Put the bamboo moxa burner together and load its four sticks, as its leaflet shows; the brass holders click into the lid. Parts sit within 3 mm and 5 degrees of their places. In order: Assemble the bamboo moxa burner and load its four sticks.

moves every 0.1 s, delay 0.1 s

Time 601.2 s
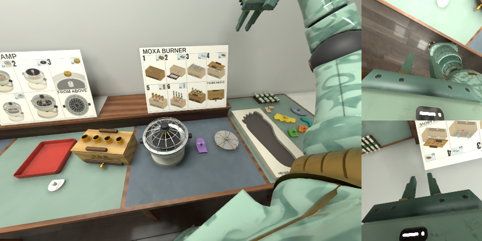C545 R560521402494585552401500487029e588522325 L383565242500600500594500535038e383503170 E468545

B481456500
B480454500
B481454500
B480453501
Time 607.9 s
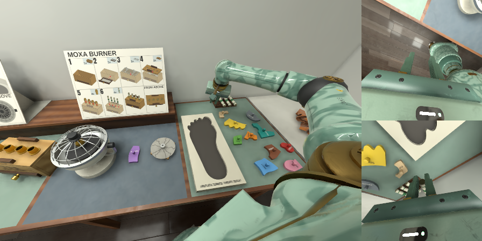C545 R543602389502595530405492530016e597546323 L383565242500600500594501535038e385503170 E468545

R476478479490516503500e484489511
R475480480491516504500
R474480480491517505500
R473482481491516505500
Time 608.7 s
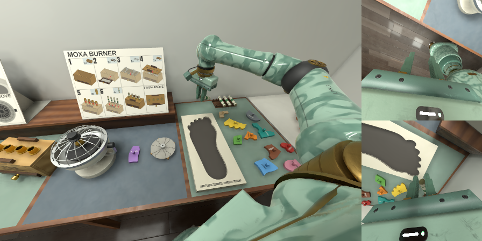C545 R521586372497600505432494573016e584539330 L383565242500600500594500535038e385503170 E468545

R468489484494516507500
R467491485494516508500
R466493486495516508500
R465494487496516509500
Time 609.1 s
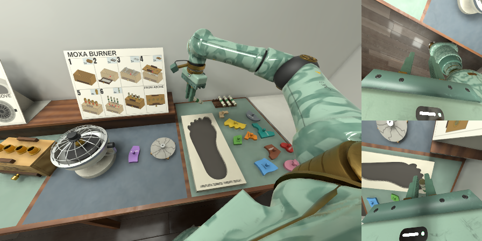C545 R506582365486599499453495588016e579536332 L383565242500600500594500535038e385503170 E468545

R464495488497516509500
R465497489498516509500
R464498489498516509500
R464498491498516510500e488499503
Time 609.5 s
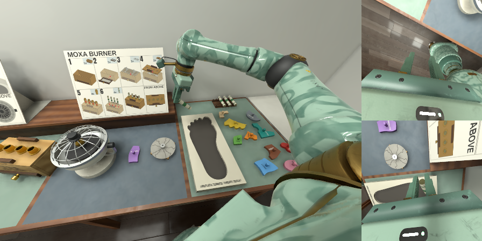C545 R490580360473596499477494597016e573536334 L383564242500600500594500535038e385503170 E468545

R463497492499516510500
R462496492500516510500
R463496493501516510500
R463495494501516510500
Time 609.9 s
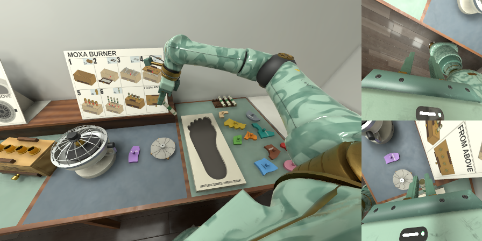C545 R474579356461592506502495600016e566536336 L383565242500600500594500535038e385503170 E468545

R463494495502515509500
R464493496503515509500
R464493497503516509500
R463492498503516509500
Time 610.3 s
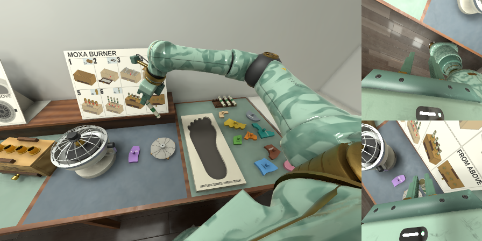C545 R457577354451585519527494596016e557536337 L383565242500600500594501535038e385503170 E468545

R464491499504516509500
R464490499505517509500
R465489500506517508500
R465489501506516508500
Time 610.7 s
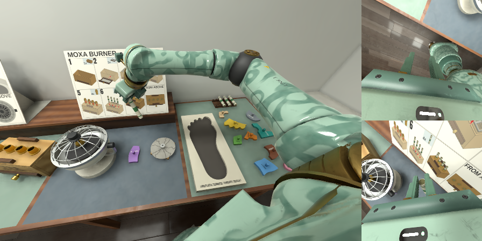C545 R441573353448578536551495586016e544535337 L383565242499600500594501535038e385503170 E468545

R466488502506516508500
R466487503507516507500
R466487503507516507500
R467488502507516507500e458495482
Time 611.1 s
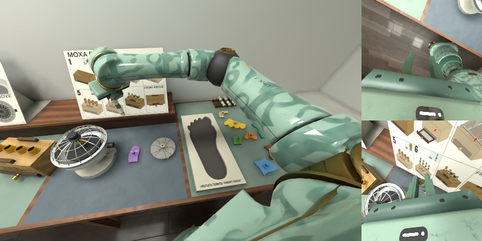C545 R426568354451568554571495571016e527533333 L383565242499600500594501535038e385503170 E468545

R467488502507517507500e456495477
R467487502507517507500e453497472
R469487502507515507500
R476489501506512506500
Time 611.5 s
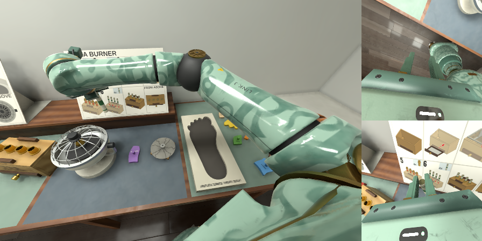C545 R411564355460558571586498550016e508531323 L383565242499600500594501535038e385503170 E468545

R485492500505508504500
R493495500503504502500
hold
hold
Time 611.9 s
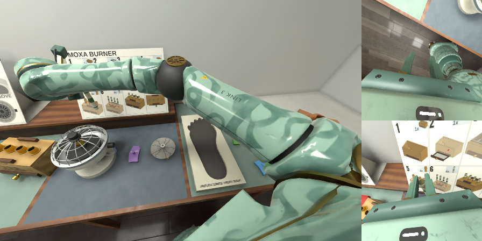C545 R405561355465552578591500541016e497532314 L383565242500600500594500535038e385503170 E468545

R501500501
hold
B502507504
B506518510
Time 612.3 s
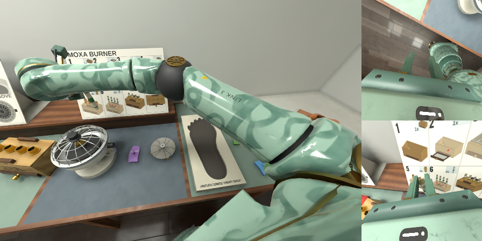C545 R405561355465552578591500541016e497532314 L383565242500600500594501535038e385503171 E468545

B510530516
B513541521
B516550526
B517555529
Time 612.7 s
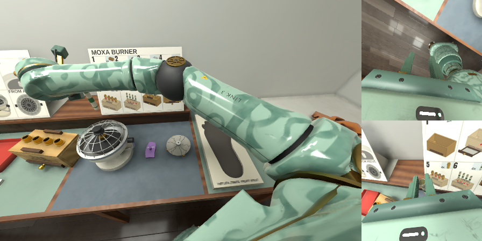C545 R405561355465552578591500541016e501532314 L383565242499600500594501535038e387503172 E468545

R499499499 B517557530
B518558530
B517553527
B515547524
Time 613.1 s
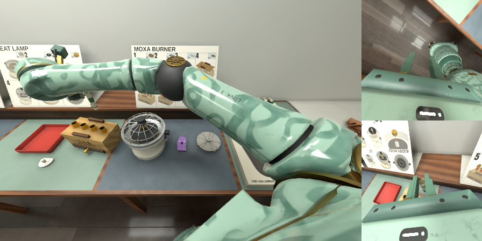C545 R405561355465552578591500541016e501532314 L383565242500600500594500535038e388503173 E468545

B511537520
B508525513
B505514507
hold
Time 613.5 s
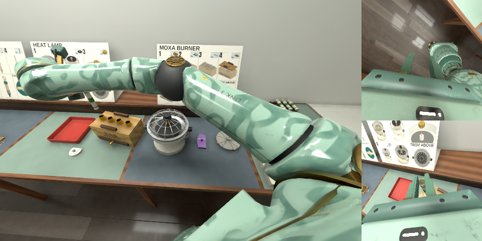C545 R405561355465552578591500541016e498532314 L383565243500600500594500535038e386503171 E468545

hold
hold
hold
hold
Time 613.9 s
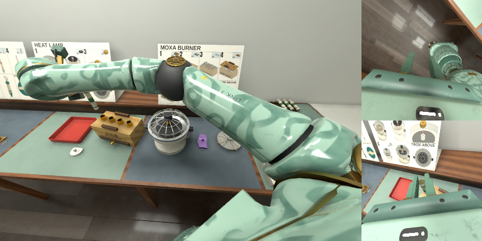C545 R405561355465552578591500541016e497532314 L383565242500600500594500535038e385503170 E468545

hold
R502510498
R502522497
R501524497
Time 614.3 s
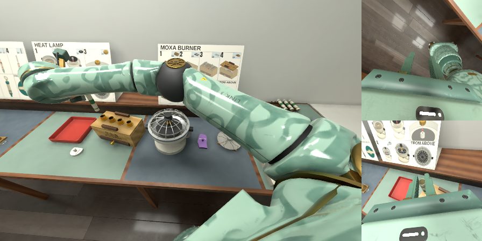C545 R405565355465552578591500541016e497533314 L383565242500600500594500535038e385503170 E468545

R501519497
R501511498
R501503499500501500500
hold
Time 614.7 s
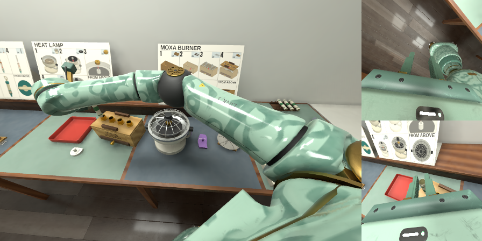C545 R405572354465552578591500541016e497537314 L383565242500600500594500535038e385503170 E468545

hold
R497502508
R495505514499500499500
R496508510
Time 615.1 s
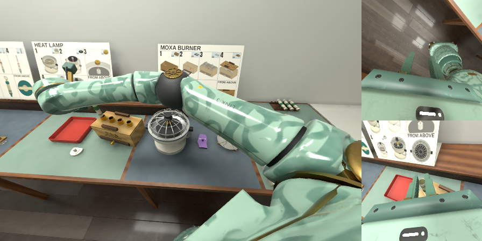C545 R404573356466553578592500540016e496538313 L383565242500600500594500535038e385503170 E468545

R498509503
R501509500
R501510500
R500513500
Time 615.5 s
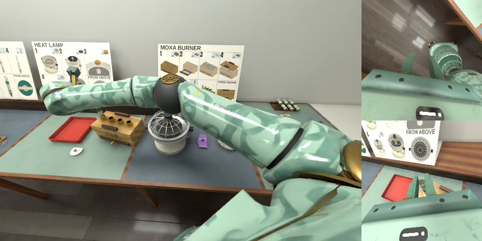C545 R403577358466553577591500541016e495540312 L383565242500600500594500535038e385503170 E468545

R500515500
R501518499e499506499
R501519499
R500515500
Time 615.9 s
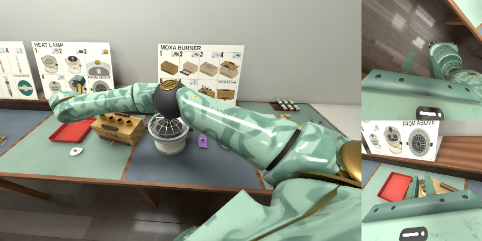C545 R404584358466553578591499540016e494544311 L383565242500600500594500535038e385503170 E468545

R500510500
R501505499
hold
hold
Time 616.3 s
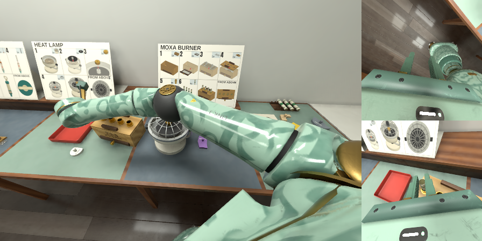C545 R403588358466553577591500540016e494546310 L383565242500600500594500535038e385503170 E468545

R501500500500500500513
hold
R500499500
hold
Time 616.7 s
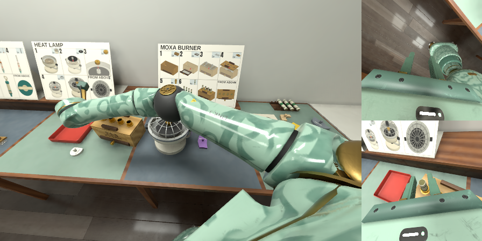C545 R404589358466553577591500540029e494546311 L383565242500600500594500535038e385503170 E468545

R501497498
R503487495
R507476492500498499500
R514472495498493496500
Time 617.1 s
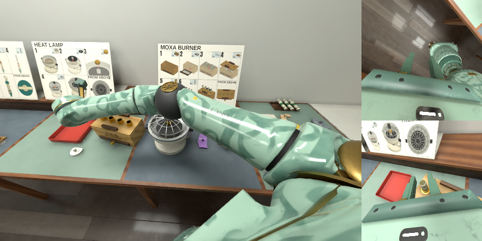C545 R404585356466553577591499541029e495545312 L383565242500600500594500535038e385503170 E468545

R520472502496488494500e532476528
R524473505494485493500
R525473505494484492500
R524472504494484492500
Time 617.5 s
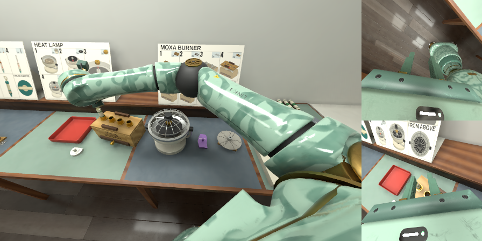C545 R413573357457561567582495557029e507536323 L383565242500600500594500535038e385503170 E468545

R524473504494484492500
R525473505494483492500
R525473505494483492500
R525473504494484492500
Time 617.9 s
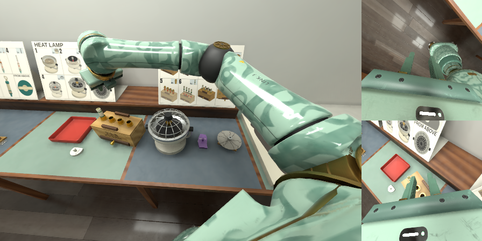C545 R424561359451571550564491576029e522529330 L383565242500600500594500535038e385503170 E468545

R525472504495484492500
R526474504495484492500
R527475505495484491500
R528477506495484491500
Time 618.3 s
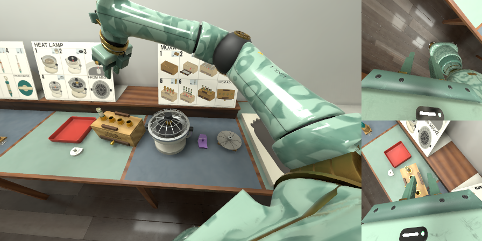C545 R435549361450581532543491590029e531524332 L383565242500600500594500535038e385503170 E468545

R529477506496484491500
R531479506497484491500
R532481506497484491500
R532484507498484490500
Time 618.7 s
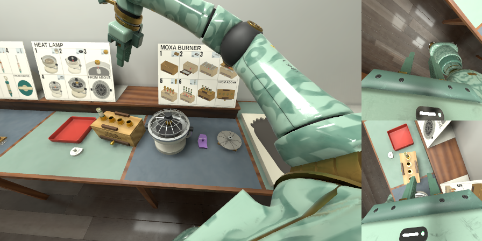C545 R448540364455588516518492598029e535519332 L383565242500600500594500535038e385503170 E468545

R533485508499484490500
R535486508499484490500
R536488508500484491500
R537491509501484491500
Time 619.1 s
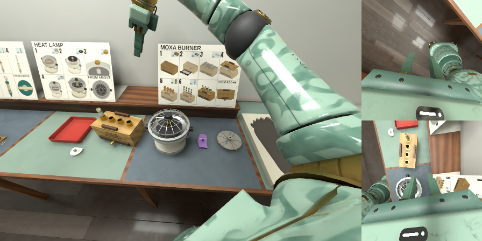C545 R462534368466594505493493599029e536515331 L383565242500600500594500535038e385503170 E468545

R537493509501484490500
R538494510502484490500
R538496511503484491500
R539498511503484491500
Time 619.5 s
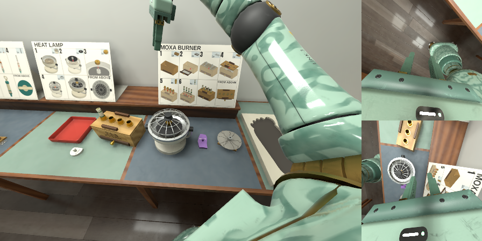C545 R478531372478598500468492594029e539512331 L383565242500600500594500535038e385503170 E468545

R540499511504484491500
R540500512504484491500e518495499
R540500512505484491500e521491498
R539498511505484492500e522493498
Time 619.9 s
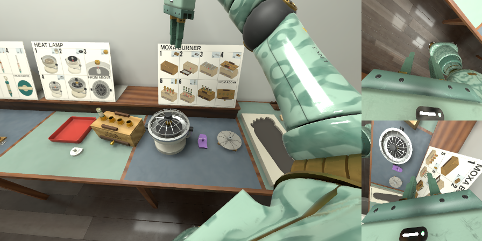C545 R496531377491600503444493583029e545510331 L383565242500600500594500535038e385503170 E468545

R539498511505485492500e522495498
R539498512506485492500e524496497
R539497513507484493500e526497497
R538496513507484494500e526500497
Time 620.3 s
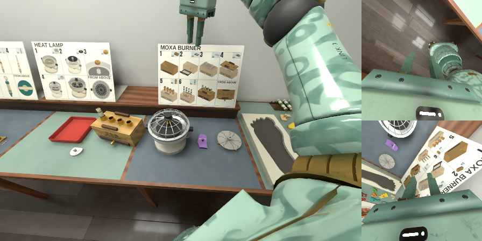C545 R513530383501599511425493566029e556508330 L383565242500600500594500535038e385503170 E468545

R538496512507484494500e526504498
R538496512507484494500e526506498
R538496513507485495500e526506497
R537495513508485496500e526512498
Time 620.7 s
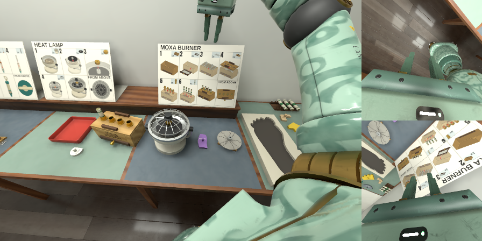C545 R530528389505597522411495545029e568509329 L383565242500600500594500535038e385503170 E468545

R537494513508484496500e525513497
R536494513508484496500e523515497
R536494513509484497500e523515497
R536493513509484497500
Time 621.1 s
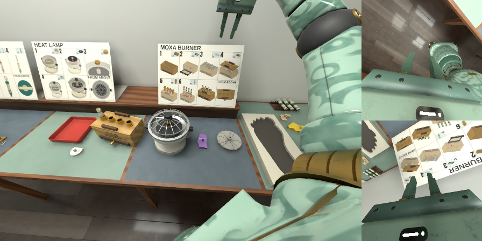C545 R546526395503594535402496521029e578514328 L383565242500600500594500535038e385503170 E468545

R535493512509484497500
R534493512509484497500
R533493512509485498500
R526494509507488499500
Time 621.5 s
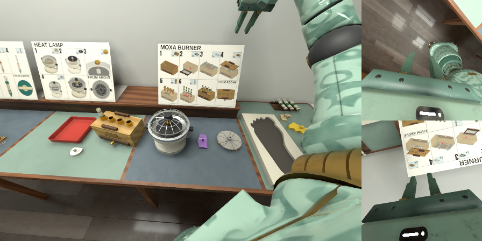C545 R561523401497588547400498496029e587520326 L383564242500600500594500535038e385503170 E468545

R518496506505492499500
R509497503503496499500
hold
hold
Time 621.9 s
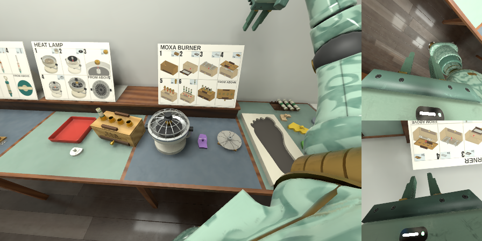C545 R568521403492585552401500485029e591523324 L383564242500600500594500535038e385503170 E468545

hold
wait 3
R499500499
hold
hold
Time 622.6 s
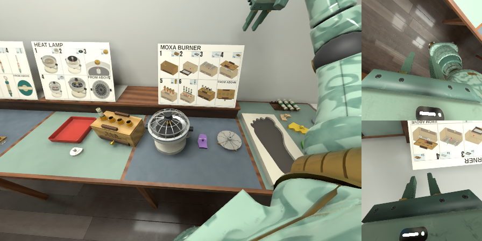C545 R567522403492585552401500486029e591523324 L383564242500600500594500535038e385503170 E468545

hold
B500499499
B498493497
B495485493
B492478488
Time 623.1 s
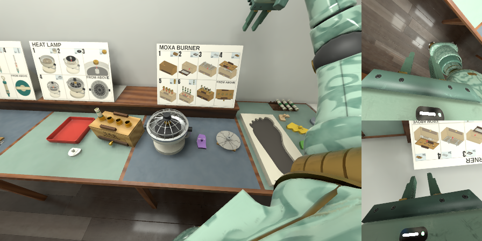C545 R567521403493585552401500486029e591523324 L383565242500600500594500535038e385503170 E468545

B490471485
B488465482
B486461479
B485458478
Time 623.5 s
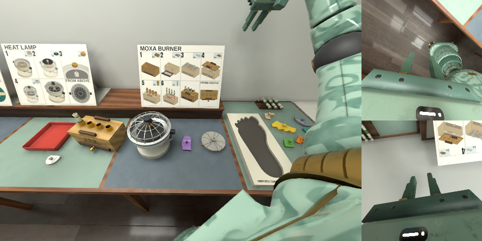C545 R567521403493585552401500486029e589523324 L383565242500600500594500535038e383503169 E468545

B484455477
B484454477
B484455477
B485457478
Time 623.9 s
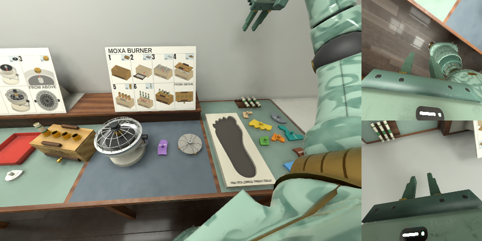C545 R567522403492585552401500486029e588523324 L383564242500600500594500535038e383503168 E468545

B487462480
B488466482
B490472486
B492478489
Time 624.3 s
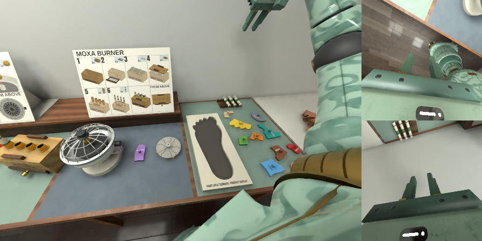C545 R567522403492585552401500486029e589523324 L383564242499600500594501535038e383503169 E468545

B495486492
hold
hold
hold
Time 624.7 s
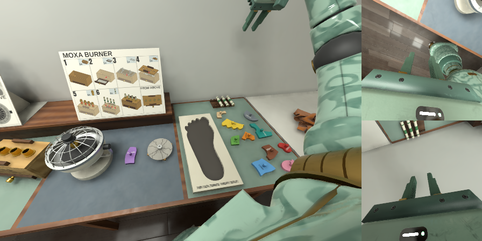C545 R567522403492585552401500486029e591523324 L383564242499600500594501535038e385503170 E468545

hold
hold
hold
hold
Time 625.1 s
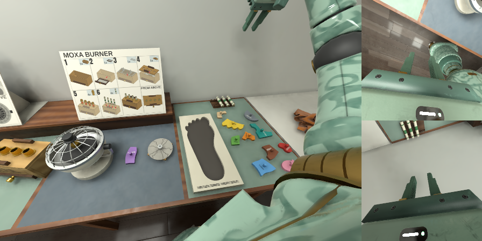C545 R567522403492585552401500486029e591523324 L383564242499600500594501535038e385503170 E468545

hold
hold
R500513500
R500529500
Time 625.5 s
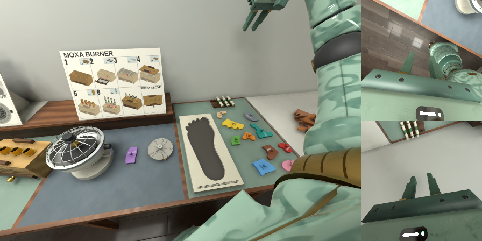C545 R567522403492585552401500486029e591523324 L383564242500600500594500535038e385503170 E468545

R501542500
R500548500
R500552500
R500553500
